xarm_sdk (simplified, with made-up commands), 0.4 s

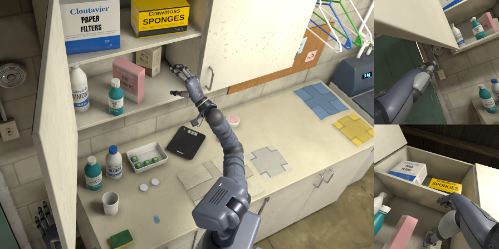R 461 -459 757, 96 -21 -19, 16 -16 97, 96, tips 15 -9 124, 21 102 125, 4 102 125, -12 102 122, -28 100 105. L 604 135 445, 44 -61 -66, -65 29 -70, 30, tips 56 -104 74, 27 -144 97, 5 -153 102, -18 -145 97, -40 -122 85. Camera 30 668 1793, 20 -66 -73, -91 -40 11
right.set_servo_cartesian([460.9, -459.1, 757.4, 101.1, -7.0, 76.4])
right.set_gripper_position(850)
right.move_thumb(14.9, -8.9, 124.0)
right.move_index(21.2, 101.9, 125.1)
right.move_middle(4.2, 102.5, 125.3)
right.move_ring(-12.4, 102.5, 121.6)
right.move_little(-27.7, 100.1, 104.6)
left.set_servo_cartesian([603.7, 134.9, 444.7, -133.4, -15.6, -130.0])
left.set_gripper_position(263)
left.move_thumb(55.8, -103.7, 74.1)
left.move_index(27.0, -143.7, 96.7)
left.move_middle(4.8, -153.2, 102.0)
left.move_ring(-17.9, -144.7, 97.4)
left.move_little(-39.5, -122.4, 85.1)

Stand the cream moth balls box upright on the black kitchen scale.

right.set_servo_cartesian([427.2, -532.0, 762.1, 101.9, -17.5, 62.8])
right.set_gripper_position(849)
right.move_thumb(14.9, -8.2, 124.6)
right.move_index(21.1, 101.9, 126.0)
right.move_middle(4.2, 102.7, 125.3)
right.move_ring(-12.4, 101.8, 121.6)
right.move_little(-28.2, 102.0, 104.1)
left.set_servo_cartesian([603.4, 135.2, 444.9, -133.4, -15.6, -130.0])
left.move_thumb(55.8, -103.7, 74.2)
left.move_index(26.9, -143.6, 96.8)
left.move_middle(4.8, -153.1, 102.0)
left.move_ring(-18.0, -144.7, 97.3)
left.move_little(-39.6, -122.4, 85.1)
